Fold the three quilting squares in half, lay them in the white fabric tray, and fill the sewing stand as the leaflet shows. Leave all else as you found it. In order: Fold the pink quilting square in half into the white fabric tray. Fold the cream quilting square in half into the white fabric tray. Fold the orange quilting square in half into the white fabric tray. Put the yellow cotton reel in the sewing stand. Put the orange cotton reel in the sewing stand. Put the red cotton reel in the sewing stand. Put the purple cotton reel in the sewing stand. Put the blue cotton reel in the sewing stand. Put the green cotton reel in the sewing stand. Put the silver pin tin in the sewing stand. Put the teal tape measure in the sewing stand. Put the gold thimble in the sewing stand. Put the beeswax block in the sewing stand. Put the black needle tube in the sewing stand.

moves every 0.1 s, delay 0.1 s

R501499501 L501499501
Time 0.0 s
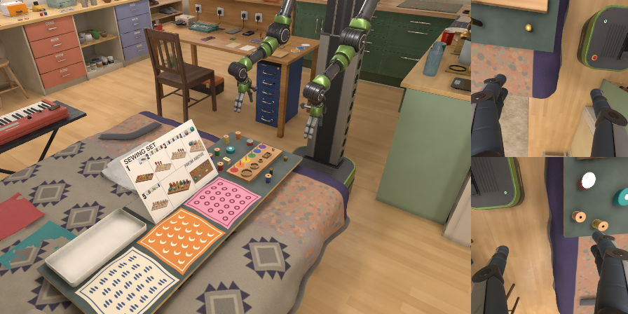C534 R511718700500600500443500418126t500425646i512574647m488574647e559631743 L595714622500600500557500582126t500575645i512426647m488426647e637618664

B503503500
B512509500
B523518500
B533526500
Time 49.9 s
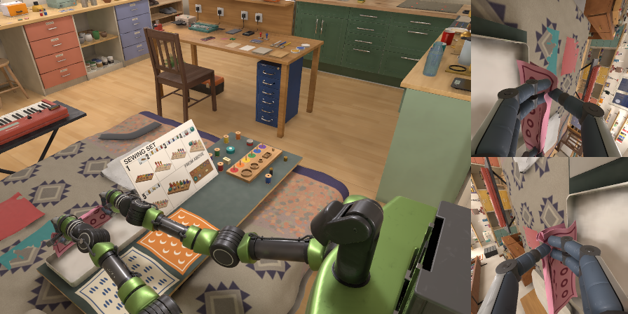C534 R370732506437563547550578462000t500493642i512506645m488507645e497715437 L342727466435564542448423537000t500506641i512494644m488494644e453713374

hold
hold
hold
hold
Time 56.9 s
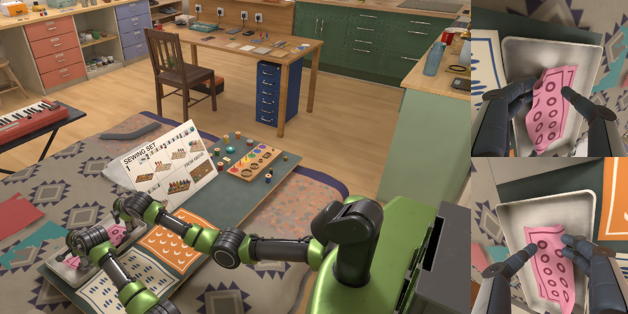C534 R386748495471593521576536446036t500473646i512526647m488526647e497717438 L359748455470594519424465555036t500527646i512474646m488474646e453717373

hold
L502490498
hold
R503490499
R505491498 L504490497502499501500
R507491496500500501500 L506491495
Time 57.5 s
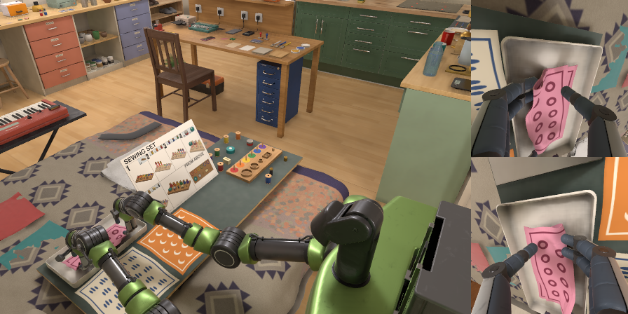C534 R386748495471593521576536446036t500473646i512526647m488526647e497716438 L359748455471594519424465555036t500527646i512474646m488474646e453717373

R511492493 L509492493501499500500
R514492491499500499500 L512493491500499499500
R517491488498499499500 L516492488499499497500
R520489487498499497500 L519490486499499497500
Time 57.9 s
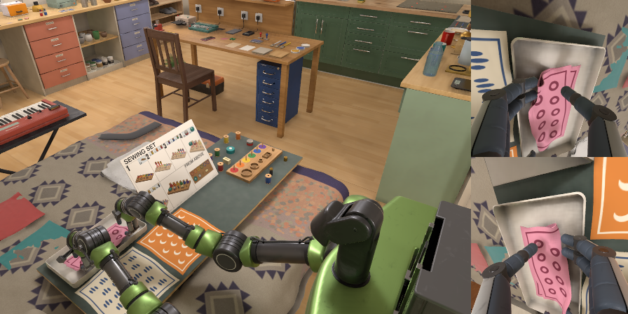C534 R389747493472594520576534445036t500473646i512526647m488526647e499720437 L361747453472594519423466554036t500527646i512474646m488474646e454719372

R522488486497500496500 L521488485498499496500
R523490485496500495500 L522489484497499495500
R522491484496500494500 L522491484496500494500
R522491484496500494500 L521491484496500494500
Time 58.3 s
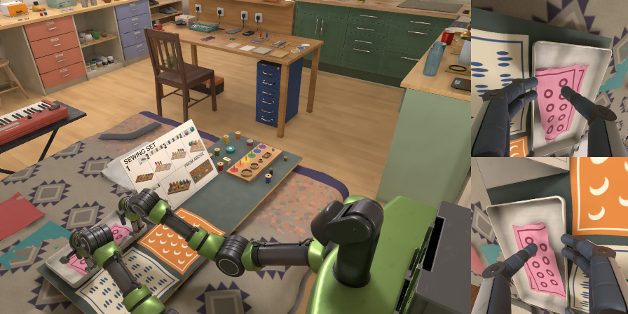C534 R396743489476596517578530445036t500473646i512526647m488526647e500724436 L368743449476596517421470554036t500527646i512474646m488474646e456724371

R520490483496500494500 L520490484496500494500
R519489482496500494500 L519489483496499494500
R516489480496500495500 L517489481496499495500
R515489477497500495500 L515489479497498495500
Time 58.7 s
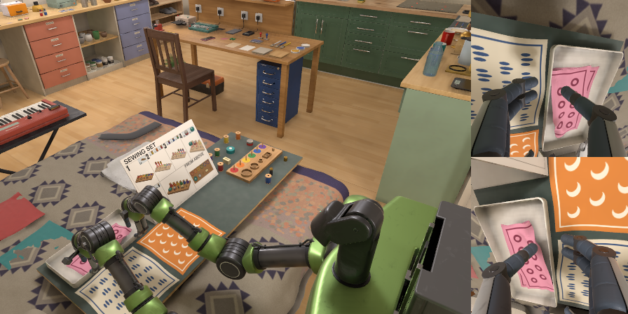C534 R402740483482598512580522444036t500473646i512526647m488526647e501726435 L374740443482598513419478555036t500527646i512474646m488474646e457726370

R513489475497500495500 L514490478497498495500
R512490474497500495500 L513490477497498495500
R512492474497500495500 L513491476497498495500
R512494475497500495500 L512493476497497495500
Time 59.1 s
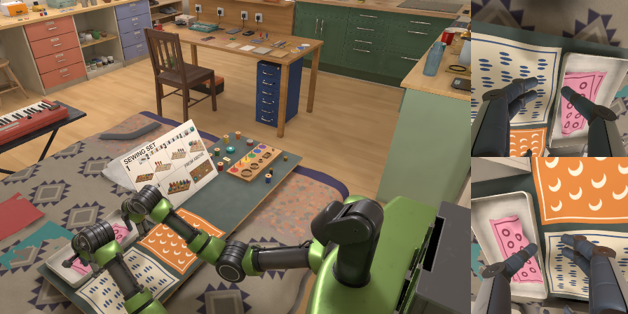C534 R406737476487599509581516443036t500473646i512526647m488526647e500727432 L378737436487599509417484554036t500527646i512474646m488474646e457728369

R513497475497500495500 L513496476497497495500
R514499476497500495500 L513498477497497495500
R515502477497500496500 L514501477497498495500
R515504477497500496500 L514503478496498495500
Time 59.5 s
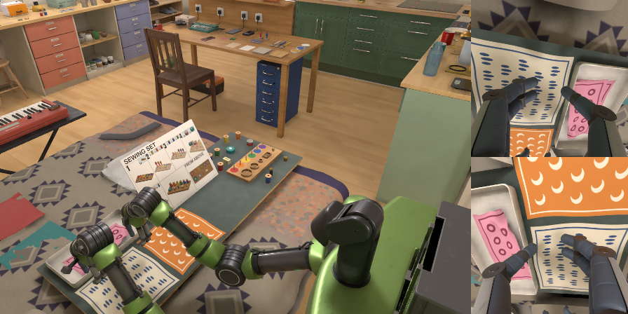C534 R410736468492600506581509442036t500473646i512526647m488526647e500728429 L382736429492600506415490551036t500527646i512474646m488474646e456730367

R515506477497500496500 L514506478496498495500
R516508477497500496500 L514508478496497495500
R515509479498500496500 L513509479497498495500
R513509481498500497500 L511509481498498496500
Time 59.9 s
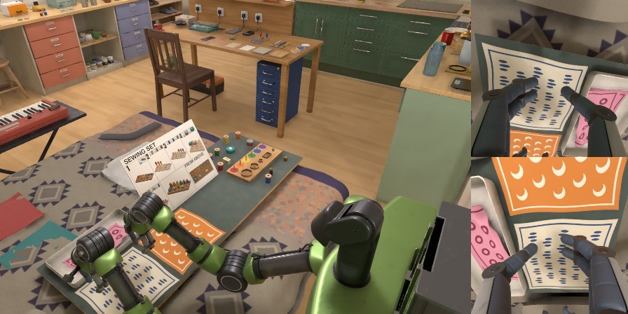C534 R414738460496600502581504442036t500473646i512526647m488526647e501731426 L386738422497600502413497549036t500527646i512474646m488474646e457733365

R511508485498500497500 L509508485498498497500
R508506489 L508507489
R506504493 L506504493499499499500
L504502496499500499500
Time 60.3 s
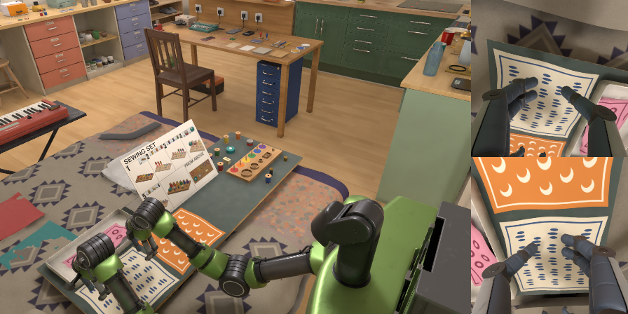C534 R417740456499600501581501442036t500473646i512526647m488526647e502734424 L389740417501600500412501548036t500527646i512474646m488474646e458736363

L502501498
hold
hold
hold
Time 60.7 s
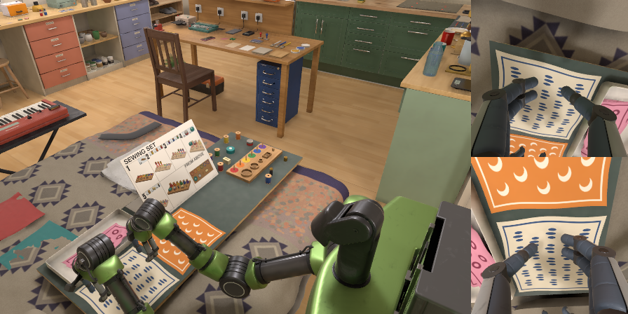C534 R418741455500600500581501442036t500473646i512526647m488526647e503735424 L389741416502600499412502548036t500527646i512474646m488474646e458737362

hold
hold
R502501500 L502500499
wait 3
R501501499t500498500i500502500m500502500 L501502500t500503500i500498500m500498500
R502504500t500494500i500506500m500506500 L501504500t500506500i500494500m500494500
R502507500 L501508500t500506500
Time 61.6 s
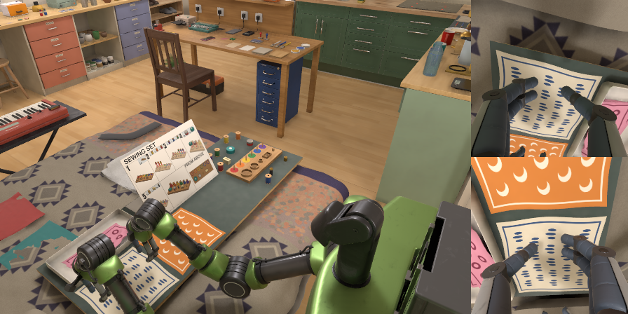C534 R418741455500600500581501442037t500472646i512526647m488526647e503735424 L389741416502600499412502548036t500527646i512474646m488474646e458737362

R502510500 L501510499
R502513501 L501513499
R503515501 L501515499
R503517501 L501517499500501500500
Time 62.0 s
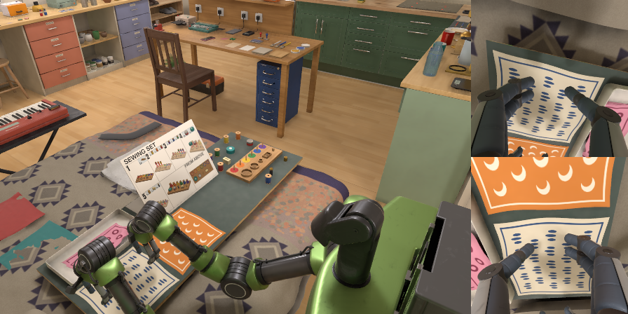C534 R418744455500600500581501442048t500467646i512532647m488532647e504736424 L389744416502600499412502548048t500533646i512468647m488468647e459738361

R503518501500500499500 L501518499
R503518501 L501518499
R503518501 L500517499
R503516501 L501516499
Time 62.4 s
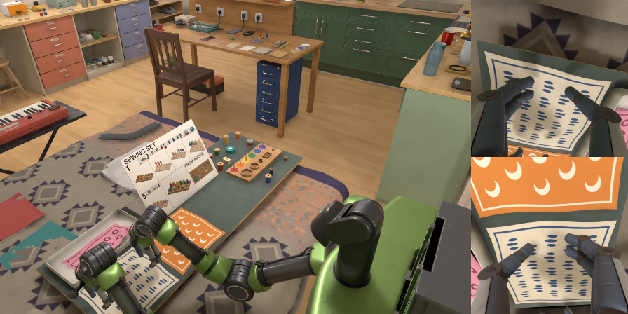C534 R419749456500600500581500442048t500467646i512532647m488532647e506739423 L389749416502600499413502549048t500533646i512468647m488468647e460741360

R503514501 L501514499500501501500
R502510501 L501511499
R502508500 L501508499
R502506500 L501506499
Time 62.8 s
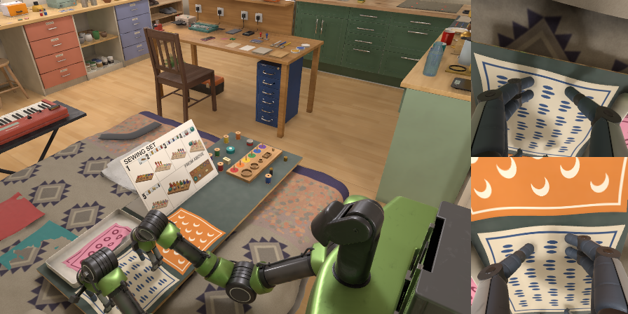C534 R419754456501600500581500442048t500467646i512532647m488532647e508741423 L389754416501600499413502549048t500533646i512468647m488468647e462743359

R502505499 L501505500
R502505500 L501505500
R501505500 L501505500
R501505500 L501505499
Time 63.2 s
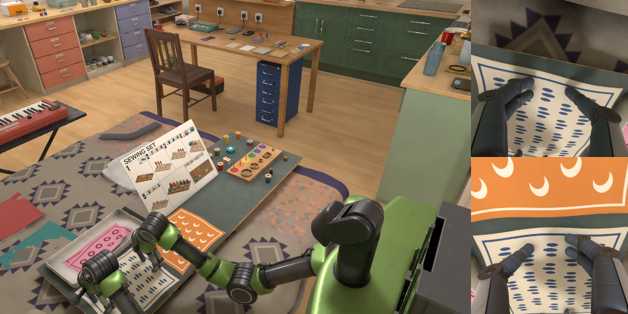C534 R419756456501600500581500442048t500467646i512532647m488532647e508742423 L389756416501600499413501549048t500533646i512468647m488468647e462744358

R501504499 L501504499
R501504499 L501504499
hold
hold
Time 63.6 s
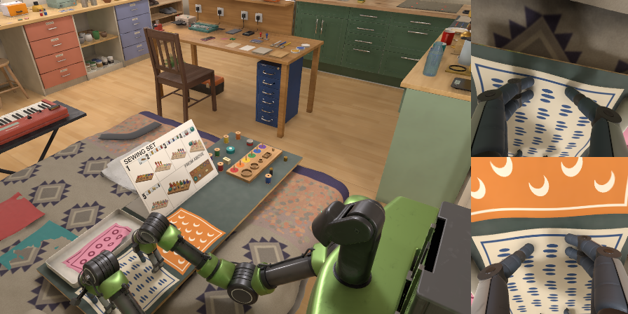C534 R419757456501600500581500442048t500467646i512532647m488532647e508742423 L389757416501600499413501549048t500533646i512468647m488468647e463744358

hold
L501504499500500500500
hold
L501504499501500500500
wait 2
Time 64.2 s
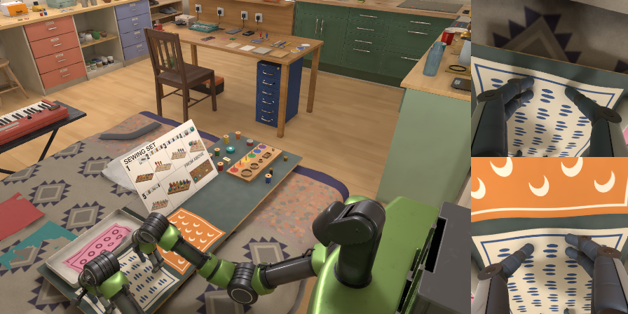C534 R419757456501600500581500442048t500467646i512532647m488532647e508742423 L389757416500600500413500549048t500533645i512468646m488468646e463745358

L501504500500500500500t500501500
hold
Rt500500499i500500499 Li500499501
hold
Rt500505500i500495500m500495500 Lt500495500i500504500m500505500
Rt500504500i500496500
Rt500504501i500496501 Li500505500
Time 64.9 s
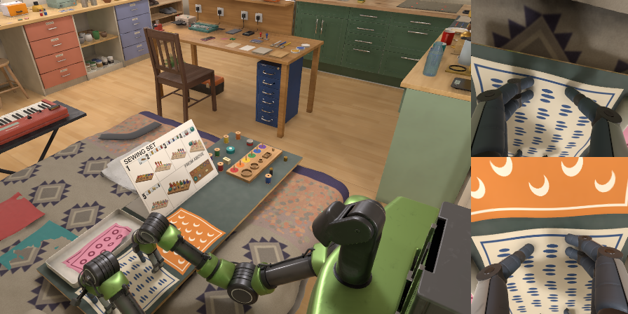C534 R419757456501600500582500442047t500468645i512531646m488532646e508742423 L389757416500600500413500549047t500532645i512468646m488468646e463745358

Rt500504500i500496500m500495500 L501504499t500495500m500505500
Rt500505500i500496500m500495500 Lt500495500i500504500
Rt500505500i500495500m500495500 Lt500495500i500504500m500504500
Rt500505500m500495500 Lt500495500m500504500
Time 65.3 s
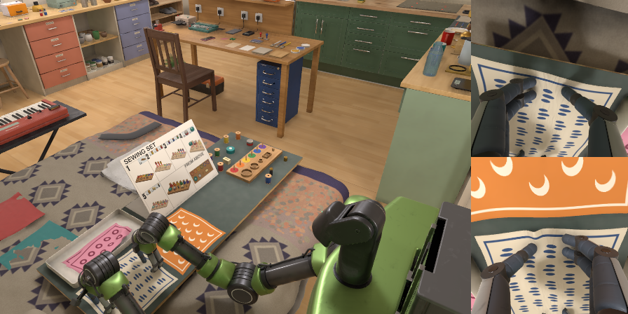C534 R419757456500600500581500442037t500472645i512527646m488526646e508742423 L389757416500600500413500549037t500526645i512472646m488473646e463745358

Rt500505500i500496500m500496500 Lt500495500i500504500m500504500
Rt500505500i500496500m500496500 Lt500495500m500504500
Rt500504500i500496500m500496500 Lt500495500i500504501m500504501
Rt500504500i500496500m500496500 Lt500495500m500504501
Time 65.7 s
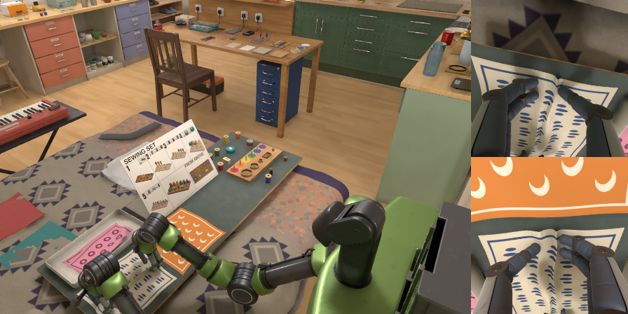C534 R419757456500600500581500442027t500478645i512522646m488522646e508742423 L389757416500600500413500549028t500521645i512475646m488477646e463745358

Rt500504500i500496500m500496500 Lt500495500i500504500m500504500
Rt500504500m500496500 Lt500495500i500504500m500505500
Rt500504500i500496500m500496500 Lt500495500i500504500m500505500
Rt500504501i500497501m500496501 Lt500495500i500504500
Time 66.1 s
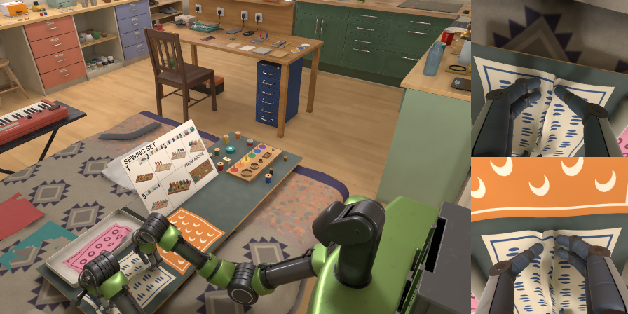C534 R419757456500600500581500442018t500482645i512518646m488517646e509742423 L389757416500600500413500549019t500516645i512479646m488481646e463745358

Rt500504501i500497501m500496501 Lt500495500i500504500m500504500
Rt500504500i500496500m500495500 Lt500495500m500504500
Rt500506500i500495500m500494500 Lt500495500i500503500m500504500
Rt500506500i500495500m500494500 Lt500495500i500503501m500504500
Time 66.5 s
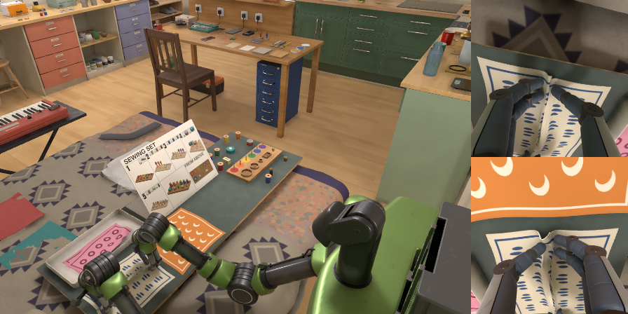C534 R419757456500600500581500442011t500486646i512514647m488514647e508742423 L389757416500600500413500549009t500510645i512483646m488485646e463745357

Rt500505500i500495500m500494500 Lt500495500i500503501m500504500
Rt500505500i500495500m500494500 Lt500495500i500504500m500504500
Rt500506500i500495500m500494500 Lt500495500i500504500m500504500
Rt500501499i500494499m500493499 Li500505500m500505500
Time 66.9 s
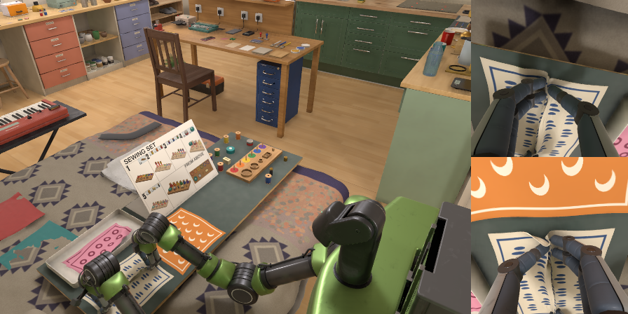C534 R419756456500600500581500442001t500491646i512510647m488509647e508742423 L389757416500600500413500549001t500506646i512486646m488489647e463745358

Ri500493499m500498499 Lt500499499m500506500
Ri500492499 Li500506500m500502499
Rt500502499i500493499 Li500506499
Rt500507498i500495498m500494498 Li500506499
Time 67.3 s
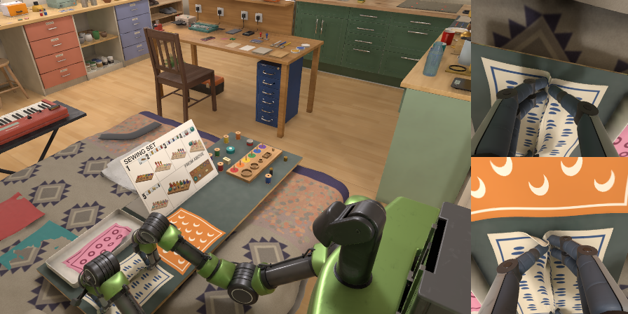C534 R419756456500600500581500442001t500490646i512506648m488508647e508742423 L389756416500600500413500549000t500507646i512489647m488490647e463745357

Rt500516492i500489494m500486494 Lt500489495i500507497m500509497
Rt500524487i500483490m500480490 Lt500481490i500513494m500516494
Rt500526485i500480489m500479489 Lt500474484i500519490m500521490
Lt500475485i500519491
Rt500525486 L501505499
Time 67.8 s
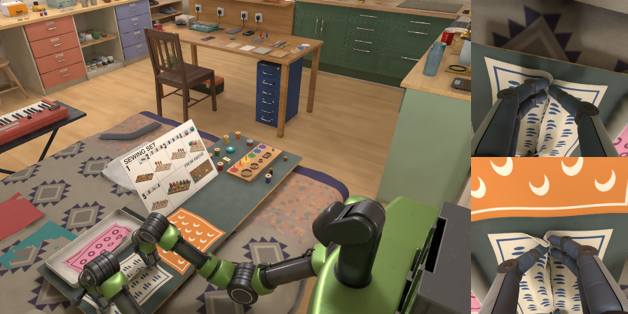C534 R419757456500600500582500442000t500491646i512507647m488508647e508742423 L389757416500600500413500549000t500506646i512490646m488491646e463745358

Ri500480490
R502505500
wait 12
R502502500 L501502499
R502498500 L501498499
R502492500 L501492499
R502485500 L501485499
R501476500 L501477500
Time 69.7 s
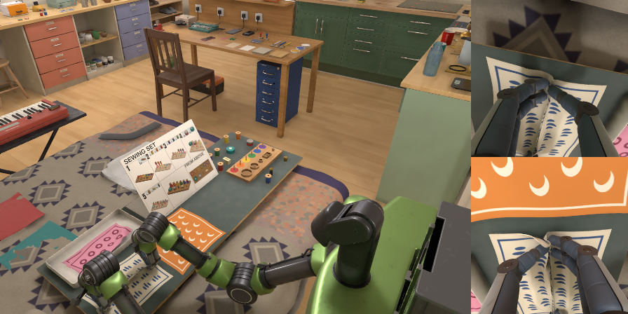C534 R419756456501600500581499442000t500492645i512507647m488508647e508742423 L389756416500600500413500549000t500505645i512490646m488491646e463745358

R501472500 L502472500
R501470500 L501470500m500519491
R501470501500500501500 L501470501
R501470501 L501470502500500501500
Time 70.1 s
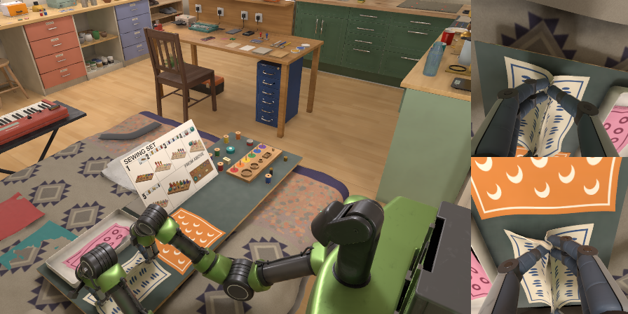C534 R419747456500600500581500442000t500492645i512507647m488508647e505738424 L389747416500600500413500549000t500505645i512491646m488491646e461741360

R500470503501500502500 L501470503
R499470504 L500469504501500502500
R498470506502500503500 L499469505502500503500
R498470508502500503500 L499470506502500503500
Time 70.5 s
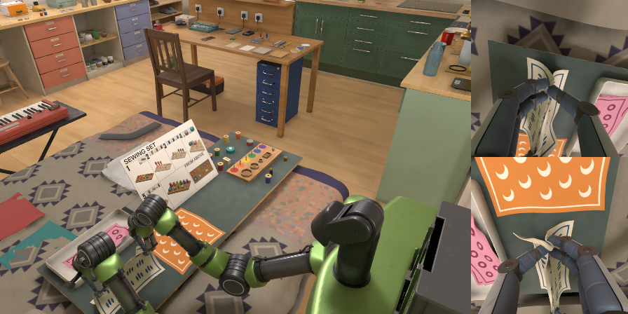C534 R419737458499600501581502442000t500493645i512507647m488507647e502734425 L389737418499600501413498549000t500505645i512491646m488491646e458736363

R498471509503500503500 L499471507502500503500
R498474509502500503500 L499474507502500503500
R498477508502500503500 L498477507502500504500
R499482507502500503500 L499482505502500503500
